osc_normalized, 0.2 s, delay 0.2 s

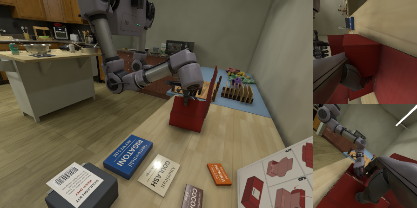R 430 -81 981, -1 37 -93, -3 93 37, 53, tips 15 12 125, 24 81 125, 5 80 125, -14 80 121, -35 81 110. L 463 122 850, 77 -8 -64, 11 99 1, 0, tips 15 -44 122, 21 -57 126, 5 -53 125, -11 -50 121, -29 -50 109. Base. Camera 504 -727 1241, -30 85 -44, 93 37 7

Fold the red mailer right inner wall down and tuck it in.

[-0.002, 0.121, -0.048, 0.000, 0.000, 0.000, -0.04, 0.000, 0.000, 0.000, 0.000, 0.000, 0.000, 0.000, 0.000, 0.000, 0.000, 0.000, 0.000, 0.000, 0.000, 0.000, 0.000, 0.000, 0.000, 0.000, 0.000, 0.000, 0.99, 0.000, 0.000, 0.000, 0.000, 0.000, 0.000, 0.000, 0.000, 0.000, 0.000, 0.000, 0.000, 0.000, 0.000, 0.000, 0.000, 0.000, 0.000]
